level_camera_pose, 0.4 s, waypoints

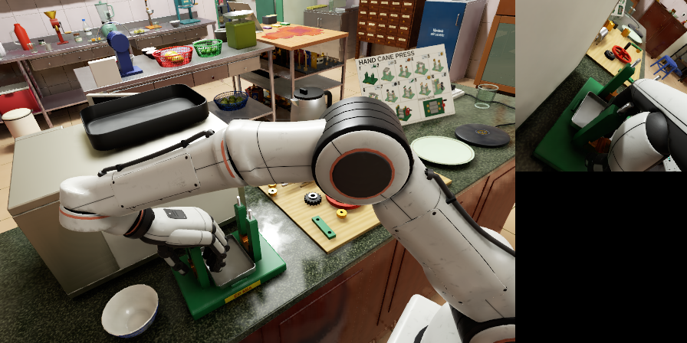R -191 554 472, 0 100 0, 85 0 53, 37, tips 21 38 177, 29 97 178, 6 96 178, -17 94 172, -39 97 155. Base. Camera 626, -5 56 83, 100 9 0
R452639368500600500585500553037t500500500i500500500m500500500r500500500l500500500 B500500500

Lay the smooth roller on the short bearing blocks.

R452638368500600500585500553040t500497500m500501500r500504500l500503500
